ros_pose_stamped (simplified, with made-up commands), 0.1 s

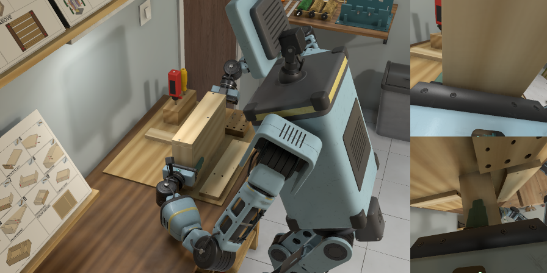R 428 -280 95, 1 76 -65, -100 1 0, 0. L 424 9 96, 1 -100 1, -100 -1 0, 75. Base. Camera -194 1407 1281, 30 -76 -58, -93 -37 0
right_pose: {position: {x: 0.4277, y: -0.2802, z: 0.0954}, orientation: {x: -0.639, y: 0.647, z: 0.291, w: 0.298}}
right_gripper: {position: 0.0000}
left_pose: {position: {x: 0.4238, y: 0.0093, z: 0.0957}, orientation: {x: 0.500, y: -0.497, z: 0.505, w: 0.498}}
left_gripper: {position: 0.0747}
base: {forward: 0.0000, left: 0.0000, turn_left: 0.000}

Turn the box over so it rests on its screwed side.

right_pose: {position: {x: 0.4275, y: -0.2694, z: 0.1105}, orientation: {x: -0.640, y: 0.644, z: 0.294, w: 0.299}}
left_pose: {position: {x: 0.4237, y: 0.0071, z: 0.1102}, orientation: {x: 0.501, y: -0.496, z: 0.509, w: 0.494}}
left_gripper: {position: 0.0649}
base: {forward: 0.0000, left: 0.0002, turn_left: 0.000}
